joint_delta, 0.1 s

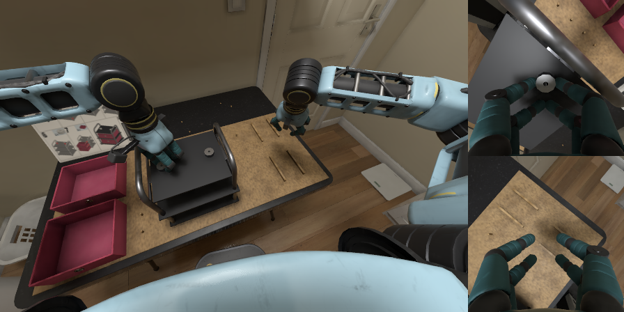R joints 102 61 -98 123 71 -94 -169, 471 -271 207, 32 -27 -91, -64 -77 0, 30, tips 18 -23 131, 19 23 131, -19 23 131, -19 -23 131. L joints 114 43 -103 118 107 -85 -58, 392 120 228, 0 0 -100, 65 76 0, 23, tips 19 19 130, 19 -20 131, -19 -8 127, -19 6 126. Torso joints 634. Base. Camera 125 -15 583, 56 -11 -82, -19 -98 0

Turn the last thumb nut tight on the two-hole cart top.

R501500500500501499500501t500500500i500500500m500500500r500500500 L479502529517488488229485t500497499i500507498m500494502r500506502 B500500500
